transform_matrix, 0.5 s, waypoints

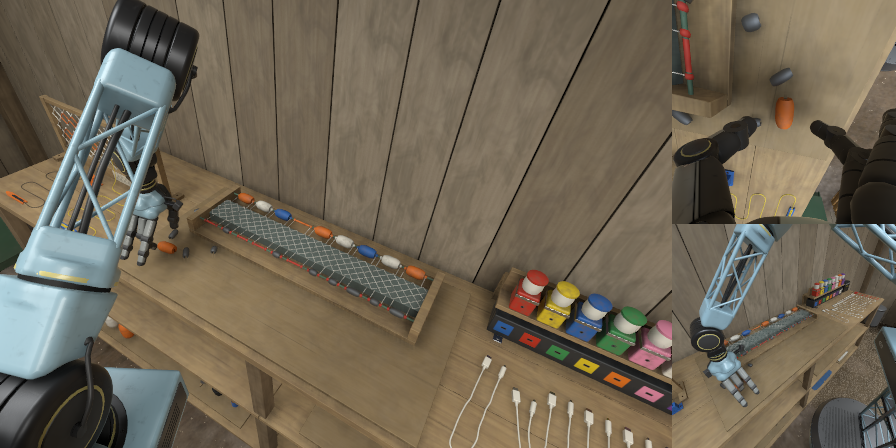R 719 159 91, 3 -2 -100, -95 32 -4, 73, tips 0 -49 176, 30 124 157, 0 47 178, -30 122 159. Base. Camera -111 -324 878, 76 -4 -65, 1 -100 7
matrix: -0.320 -0.947 0.033 0.719 -0.947 0.320 -0.022 0.159 0.010 -0.039 -0.999 0.091; gripper: 0.073; thumb: 0.000 -0.049 0.176; index: 0.030 0.124 0.157; middle: 0.000 0.047 0.178; ring: -0.030 0.122 0.159
base: 0.000 0.000 0.000

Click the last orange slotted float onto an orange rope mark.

matrix: -0.320 -0.947 0.034 0.719 -0.947 0.320 -0.016 0.161 0.005 -0.037 -0.999 0.083; gripper: 0.075; thumb: 0.000 -0.050 0.176; ring: -0.030 0.125 0.156
